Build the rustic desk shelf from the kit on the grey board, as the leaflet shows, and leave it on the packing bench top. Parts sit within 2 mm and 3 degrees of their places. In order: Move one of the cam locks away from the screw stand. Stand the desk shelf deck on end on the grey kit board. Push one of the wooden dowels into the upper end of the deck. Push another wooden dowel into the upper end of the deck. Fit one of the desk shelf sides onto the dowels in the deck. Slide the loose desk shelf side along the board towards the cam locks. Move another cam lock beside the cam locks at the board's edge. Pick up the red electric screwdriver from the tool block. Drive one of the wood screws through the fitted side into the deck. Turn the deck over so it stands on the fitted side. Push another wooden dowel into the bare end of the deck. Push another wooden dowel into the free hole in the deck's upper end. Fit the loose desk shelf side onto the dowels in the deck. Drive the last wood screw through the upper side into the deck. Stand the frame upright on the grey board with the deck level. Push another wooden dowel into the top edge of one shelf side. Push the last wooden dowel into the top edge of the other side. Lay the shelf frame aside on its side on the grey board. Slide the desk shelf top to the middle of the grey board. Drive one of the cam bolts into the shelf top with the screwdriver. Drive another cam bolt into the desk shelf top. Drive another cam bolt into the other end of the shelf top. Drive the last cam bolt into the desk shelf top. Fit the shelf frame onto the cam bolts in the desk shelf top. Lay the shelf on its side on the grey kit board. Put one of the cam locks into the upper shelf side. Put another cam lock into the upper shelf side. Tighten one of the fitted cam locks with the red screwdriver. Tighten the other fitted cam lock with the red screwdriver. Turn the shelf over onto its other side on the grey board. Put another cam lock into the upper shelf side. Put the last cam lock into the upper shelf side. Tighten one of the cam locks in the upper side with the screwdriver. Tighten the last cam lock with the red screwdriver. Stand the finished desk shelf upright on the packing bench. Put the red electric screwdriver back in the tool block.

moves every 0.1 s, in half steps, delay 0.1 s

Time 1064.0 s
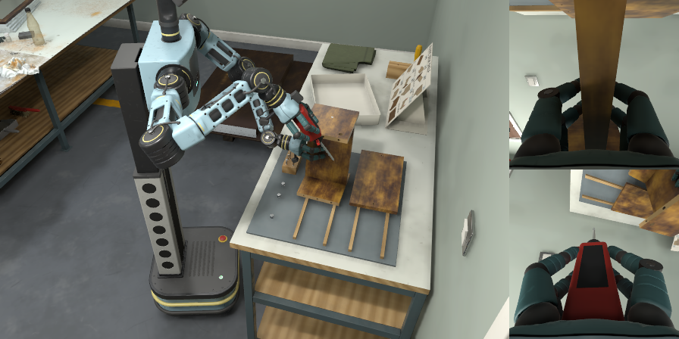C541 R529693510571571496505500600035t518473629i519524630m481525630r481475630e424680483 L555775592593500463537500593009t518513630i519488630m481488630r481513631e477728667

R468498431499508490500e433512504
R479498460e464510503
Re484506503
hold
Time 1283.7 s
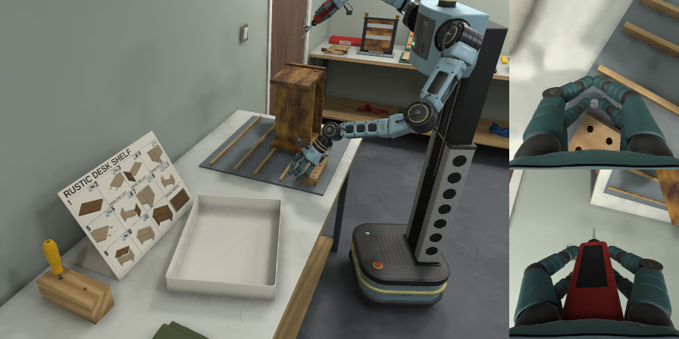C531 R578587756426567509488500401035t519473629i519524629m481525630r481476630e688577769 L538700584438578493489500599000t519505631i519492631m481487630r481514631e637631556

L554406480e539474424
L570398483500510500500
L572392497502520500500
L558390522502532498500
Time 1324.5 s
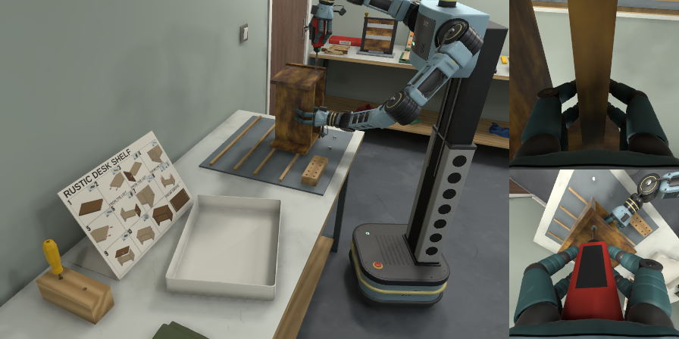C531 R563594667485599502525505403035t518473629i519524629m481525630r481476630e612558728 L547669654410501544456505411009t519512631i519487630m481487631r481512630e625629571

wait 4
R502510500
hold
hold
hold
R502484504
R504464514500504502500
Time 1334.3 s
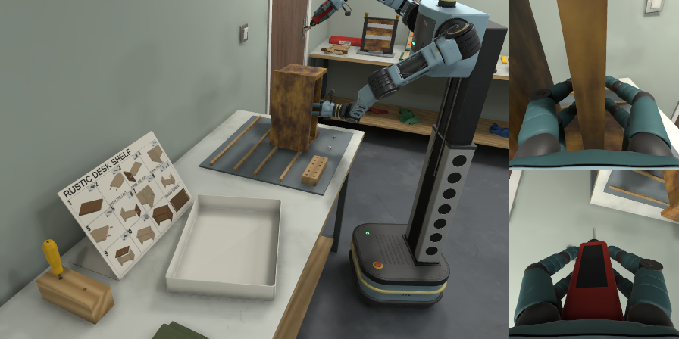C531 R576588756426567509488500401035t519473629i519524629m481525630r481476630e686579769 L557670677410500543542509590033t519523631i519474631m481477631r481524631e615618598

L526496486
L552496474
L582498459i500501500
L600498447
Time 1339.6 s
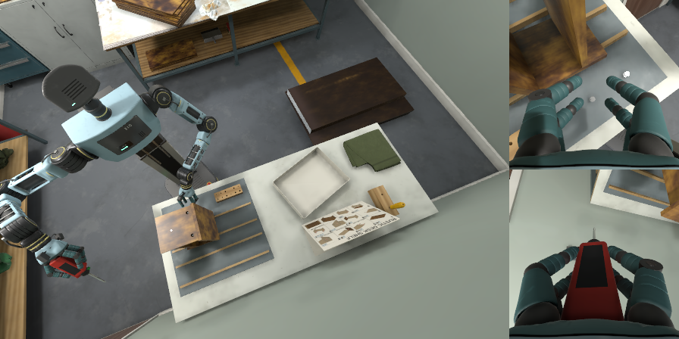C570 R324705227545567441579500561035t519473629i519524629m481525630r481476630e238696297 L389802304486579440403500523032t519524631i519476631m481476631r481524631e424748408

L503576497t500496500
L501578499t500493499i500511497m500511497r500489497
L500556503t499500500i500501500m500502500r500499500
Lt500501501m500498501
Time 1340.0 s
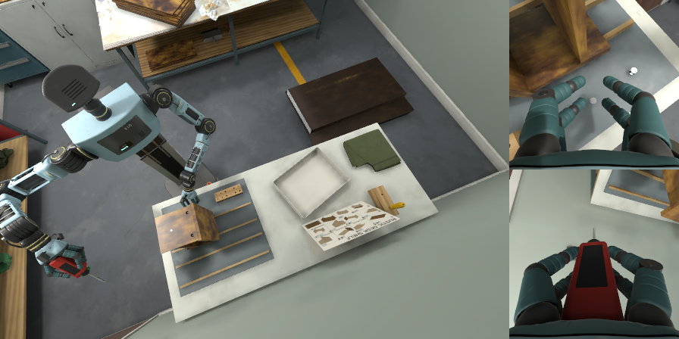C570 R324705227545567441579500561035t519473629i519524629m481525630r481476630e238696297 L390814303486579441403500523017t519517630i519484630m481485630r481516630e420751406

Lt500502501m500496501
hold
hold
L501508499
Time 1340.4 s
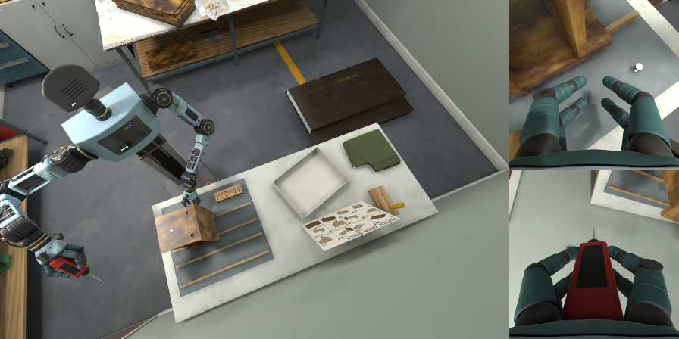C570 R324705227545567441579500561035t519473629i519524629m481525630r481476630e238696297 L390816303486579440403500523022t519519631i519482631m481481631r481519631e420751406

L503518497499498501500
L503526497
L500528500
L500524503
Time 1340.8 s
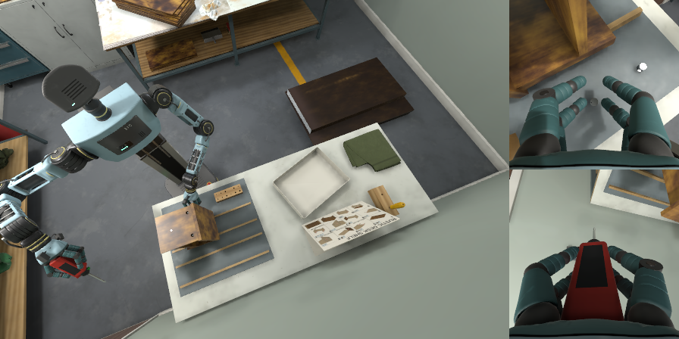C570 R324705227545567441579500561035t519473629i519524629m481525630r481476630e238696297 L390820302486579440403499522022t519519631i519481631m481481631r481519631e418752405

L500520503e497500492
L501514504
L500508503
hold
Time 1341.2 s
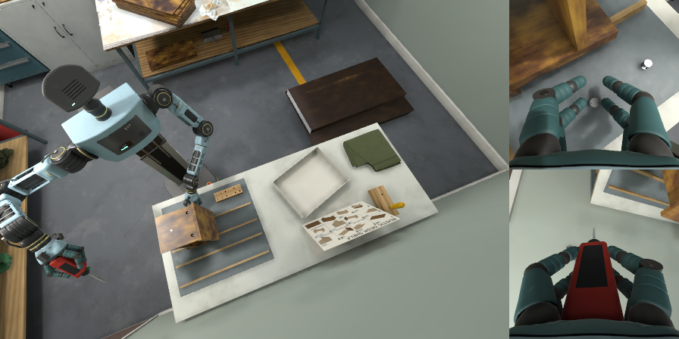C570 R324705227545567441579500561035t519473629i519524629m481525630r481476630e238695297 L390823302486579440403500522022t519519631i519481631m481481631r481519631e418752404

hold
hold
Lt500495500i500505500m500505500r500496500
hold
Lt500495500i500505500m500505500r500496500
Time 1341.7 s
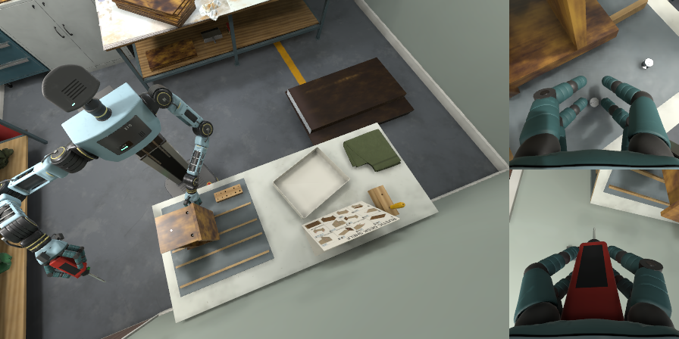C570 R324705227545567441579500561035t519473629i519524629m481525630r481476630e238696297 L390823302486579440403500522015t519516631i519484631m481484631r481516631e417752404

Lt500495500i500505500m500505500r500496500
Lt500495500i500505500m500505500r500496500
Lt500495500i500505500m500501500r500501500
Lt500494500i500505500r500501500
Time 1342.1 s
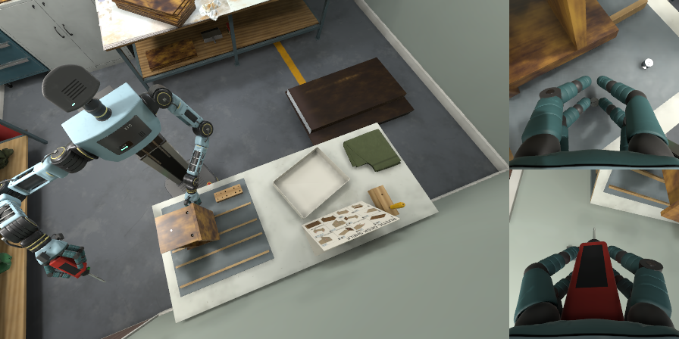C570 R324705227545567441579500561035t519473629i519524629m481525630r481476630e238695297 L390823302486579440403499522004t519510631i519490631m481487632r481515631e417752404

Lt500494500i500505500
Lt500499499i500501499m500503499r500498499
Lt500497498i500505497m500508497r500492498
Lt500498498i500504498m500507498r500494498
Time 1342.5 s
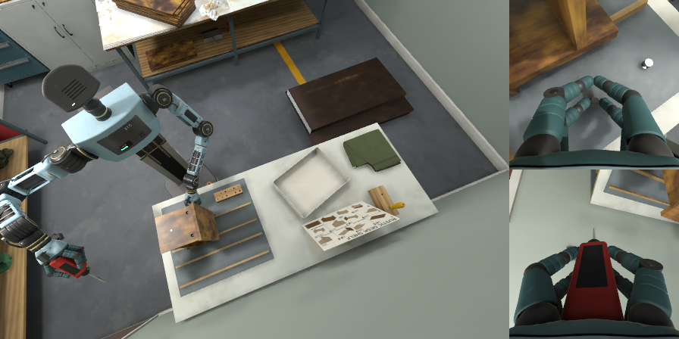C570 R324705227545567441579500561035t519473629i519524629m481525630r481476630e238696297 L390823302486579440403500522000t519506631i519493631m481488631r481515631e417752404

Lt500495497i500508496m500510496r500490496
Lt500499499i500503499m500505498r500495498
Lm500505498
hold
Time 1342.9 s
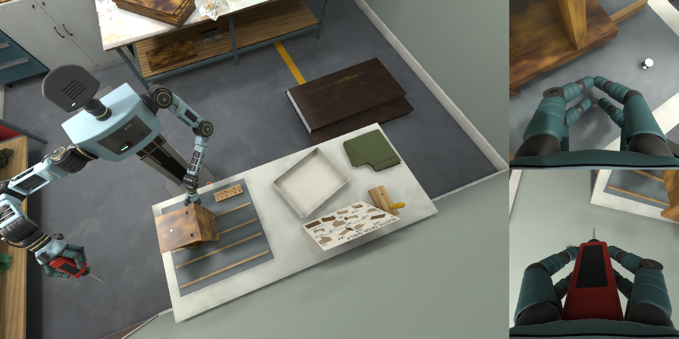C570 R324705227545567441579500561035t519473629i519524629m481525630r481476630e238696297 L390823302486579440403500522000t519507630i519493630m481488631r481515631e417752404

hold
L500488503
L500474503
L499450507
L497430511
L496404516e530482521
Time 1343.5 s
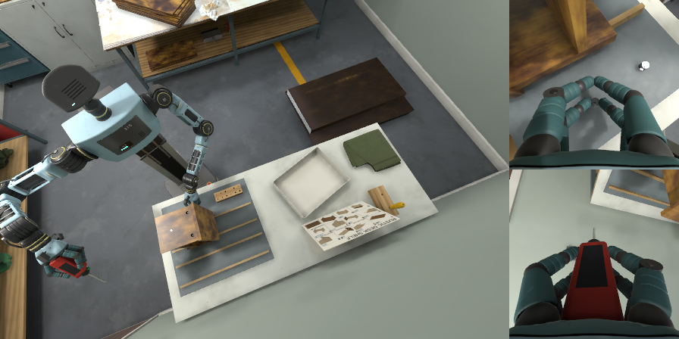C570 R324705227545567441579500561035t519473629i519524629m481525630r481476630e238696297 L390818303486579440402500522000t519507630i519493630m481488631r481515631e419751406

L497382517500500497500e536478518
L502366513e540472511
L506360508e538472501
L507360507501498499500e535470492
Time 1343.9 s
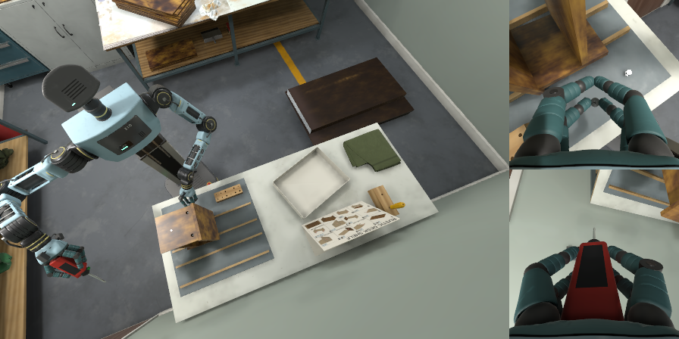C570 R324705227545567441579500561035t519473629i519524629m481525630r481476630e238696297 L390799305487579440402501522000t519507630i519493630m481489631r481515631e426747409

L509360506e534470485
L509360506501498496500e531468477
L510360507e531466471
L510360507e529464464
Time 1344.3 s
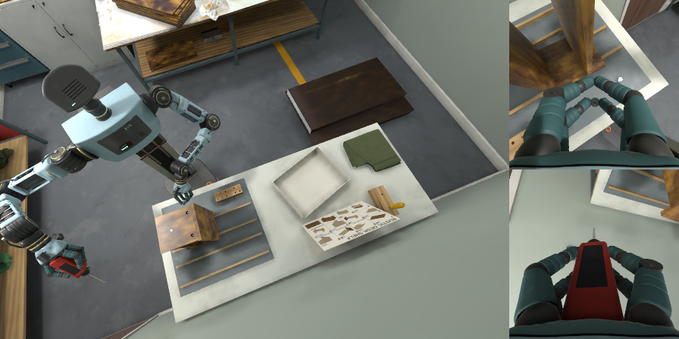C570 R324705227545567441579500561035t519473629i519524629m481525630r481476630e238695297 L391775306489579440402502521000t519507630i519493630m481489631r481515631e431742406

L510360507500498497500e528462457
L509360506e525458449
L511360503501498496500
L515362493
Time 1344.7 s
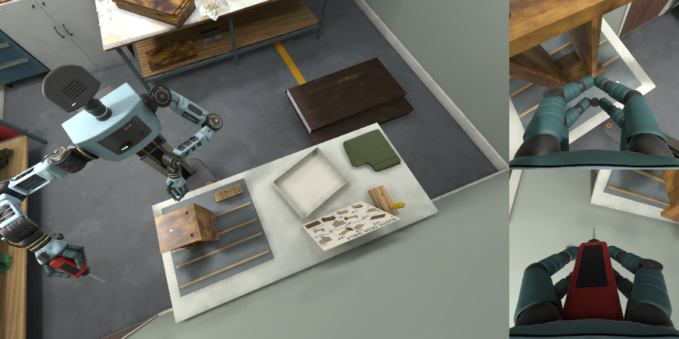C570 R324705227545567441579500561035t519473629i519524629m481525630r481476630e238696297 L393752306491580440402504520000t519507630i519493630m481489631r481515631e436735399

L524372478
L537402447501498499500
L551436416
L559468393
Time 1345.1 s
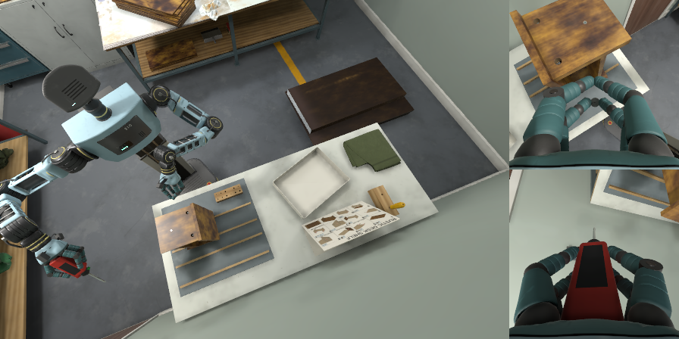C570 R324705227545567441579500561035t519473629i519524629m481525630r481476630e238696297 L398732301492580441402505519000t519507630i519493630m481489631r481515631e437727387

L563488383
L566498380
L564502382
L562502387e471456435
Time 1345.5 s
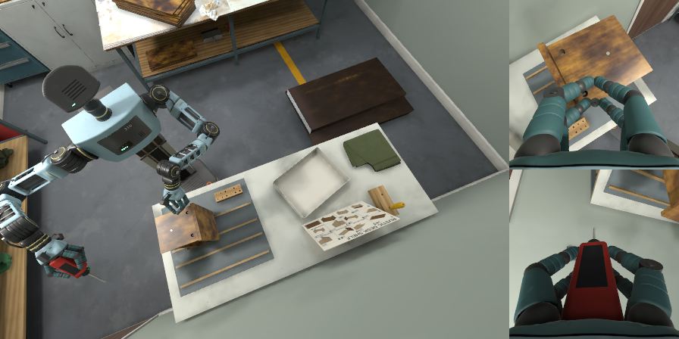C570 R324705227545567441579500561035t519473629i519524629m481525630r481476630e238696297 L408730280492581442402504519000t519507630i519493630m481489631r481515631e433721375

L556502399e469452437
L548502416
L537502436
L523500461
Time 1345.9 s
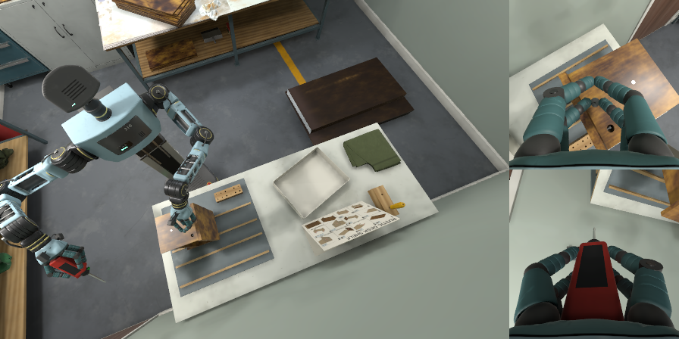C570 R324705227545567441580500561035t519473629i519524629m481525630r481476630e238696297 L417730263492581442402504519000t519507630i519493630m481489631r481515631e428713366

hold
hold
hold
hold
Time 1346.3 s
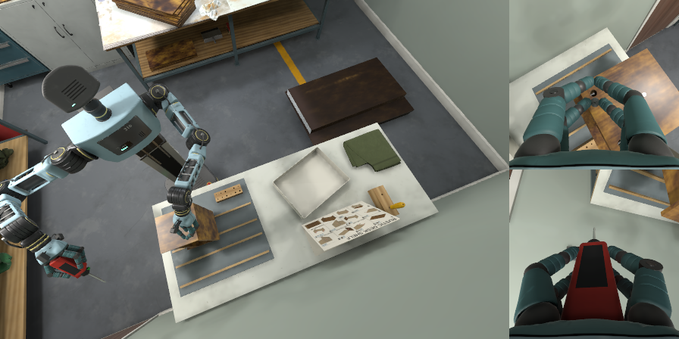C570 R324705227545567441579500561035t519473629i519524629m481525630r481476630e238696297 L419730259493581441402505519000t519507630i519493630m481489631r481515631e427712364

hold
hold
L500506497
L500512489
L501520482
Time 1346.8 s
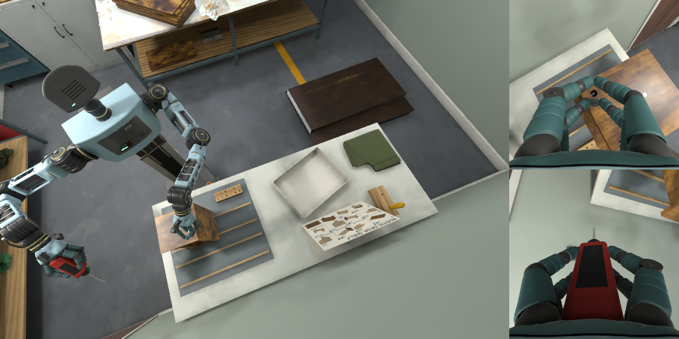C570 R324705227545567441579500561035t519473629i519524629m481525630r481476630e238696297 L419731258493580441402505519000t519507630i519493630m481489631r481515631e426712364

L501526479
L500528486
L500524494
L500518503
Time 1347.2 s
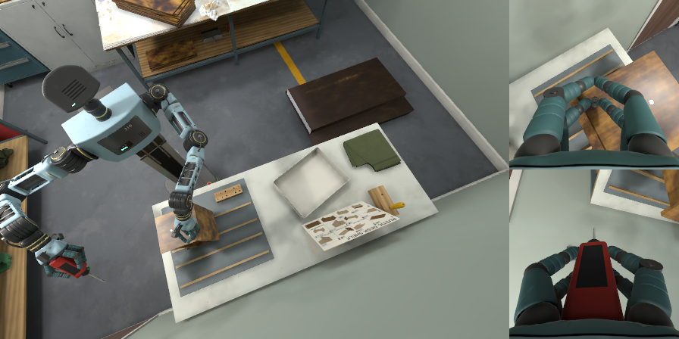C570 R324705227545567441579500561035t519473629i519524629m481525630r481476630e238696297 L419736255493581441402505519000t519507630i519493630m481489631r481515631e423712362

L500512506
L500506506
L501504504
L501502504
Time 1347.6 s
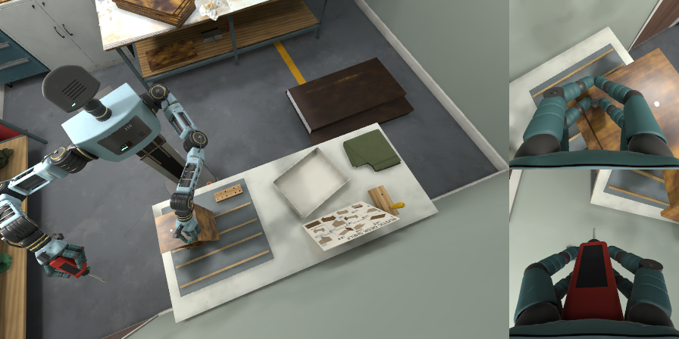C570 R324705227545567441579500561035t519473629i519524629m481525630r481476630e238696297 L419738255493580441402505519000t519507630i519493630m481489631r481515631e423713362

L501502504
hold
L500500506
hold
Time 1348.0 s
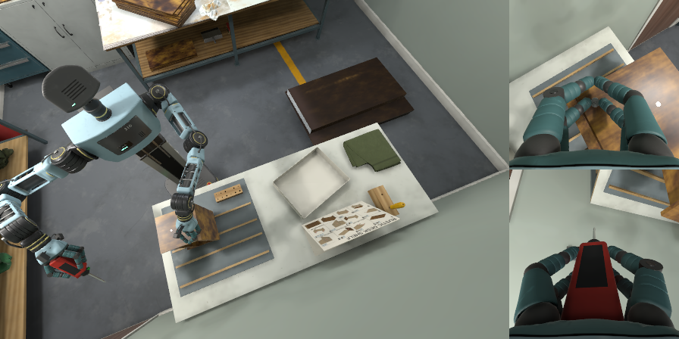C570 R324705227545567441579500561035t519473629i519524629m481525630r481476630e238696297 L419738255493580441402505519000t519507630i519493630m481489631r481515631e423713362

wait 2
Lt500501500i500499499m500502499r500497499
Lt500507501i500493501m500497500r500501500
L501498504t500511501i500489501m500493500r500503500
L501492504i500490501m500493500r500504500
L500488503t500506500m500493500
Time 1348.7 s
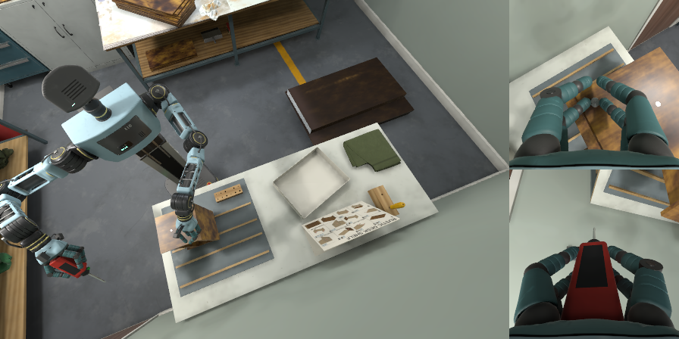C570 R324705227545567441579500561035t519473629i519524629m481525630r481476630e238696297 L419738255493580441402505519013t519515631i519486631m481486631r481516631e423713362

L500488503m500494501
Lt500501500m500495501
Lm500498501
L500496506
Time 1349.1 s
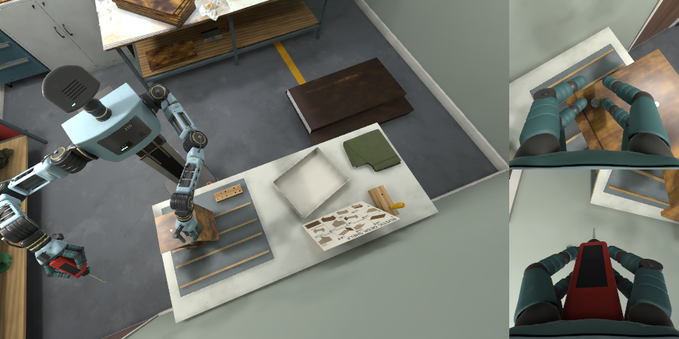C570 R324705227545567441579500561035t519473629i519524629m481525630r481476630e238696297 L419737254493580441402505519021t519519631i519482631m481481631r481519631e423713362

Lr500499500
L500494506m500499500r500499500
L499472510r500500501
L495450520r500501500
L481450554m500501500
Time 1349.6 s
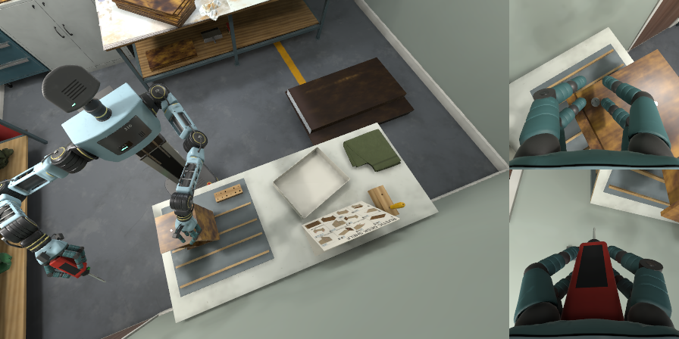C570 R324705227545567441579500561035t519473629i519524629m481525630r481476630e238696297 L419735255493580441402505519021t519519631i519481631m481480631r481519631e424712362

L465466591e546530556
L455486621
L451496634
L450500635
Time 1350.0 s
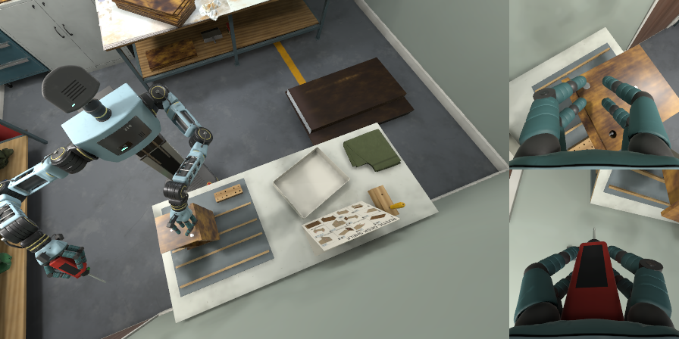C570 R324705227545567441579500561035t519473629i519524629m481525630r481476630e238696297 L414729269494580440402506518021t519519631i519481631m481481631r481519631e432718373

L448502634
L446508631
L443518625e521534573
L438544604501502501500
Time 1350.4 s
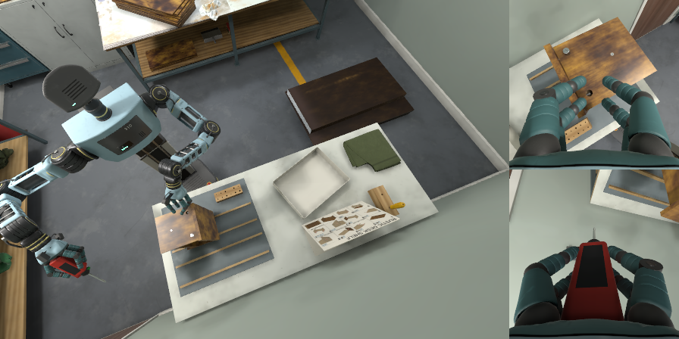C570 R324705227545567441579500561035t519473629i519524629m481525630r481476630e238696297 L405730291494580440402506518021t519519631i519481631m481481631r481520631e437725386

L433572577
L431598539501504504500
L432612510
L435620490
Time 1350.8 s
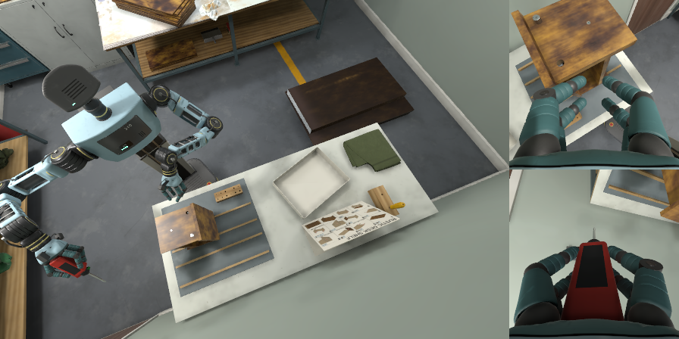C570 R324705228545567441579500561035t519473629i519524629m481525630r481476630e238696297 L394742303492580440402505519021t519519631i519481631m481481631r481520631e435733393

L437622481500502503500
L439620480500502503500e460544501
L440620481499502504500e459540499
L440620481e456538496
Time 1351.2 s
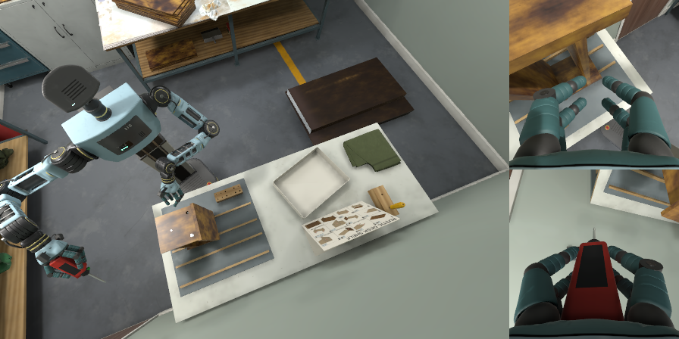C570 R324705227545567441579500561035t519473629i519524629m481525630r481476630e238696297 L384762299490580441402503520021t519519631i519481631m481481631r481520631e428741394

L440622481499502504500e452538495
L439622480
L439622480497504503500
L440622481
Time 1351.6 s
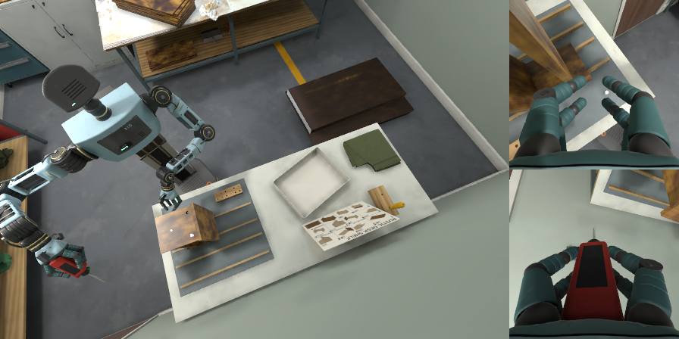C570 R324705227545567441579500561035t519473629i519524629m481525630r481476630e238696297 L373783295488580441402501521021t519519631i519481631m481481631r481520631e419748392

L445622483497502503500e442528485
L457618487
L472612492
L484596499
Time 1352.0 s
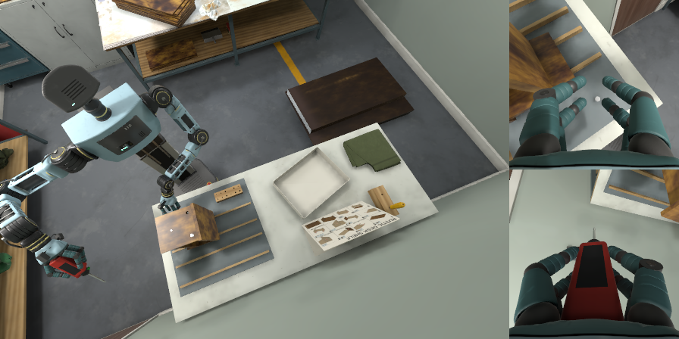C570 R324705227545567441579500561035t519473629i519524629m481525630r481476630e238696297 L365804291487579440403500522021t519519631i519481631m481481631r481520631e409752390

L496576501
L499546504
L501522504
hold
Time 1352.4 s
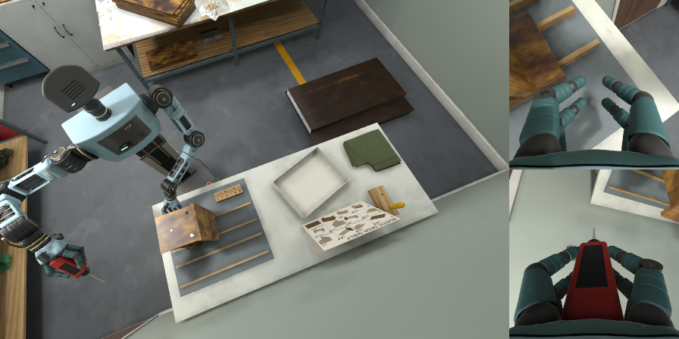C570 R324705227545567441579500561035t519473629i519524629m481525630r481476630e238696297 L363816291486579440403500522021t519519631i519481631m481481631r481520631e405754390

hold
hold
L500506503500502500500
L500516500
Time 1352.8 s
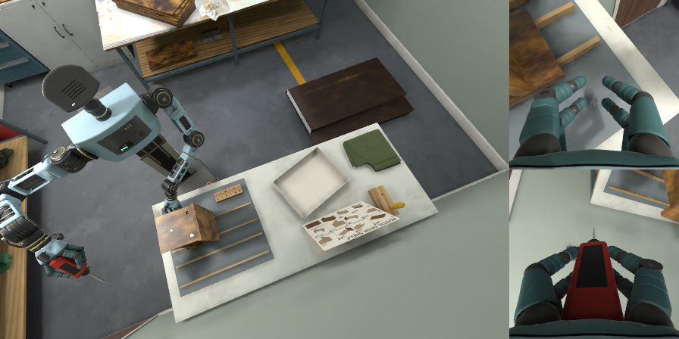C570 R324705227545567441579500561035t519473629i519524629m481525630r481476630e238696297 L363817291486579440403500522021t519519631i519481631m481481631r481520631e405754390

L500524500
L500526503
L500522503
L500518503e497498492
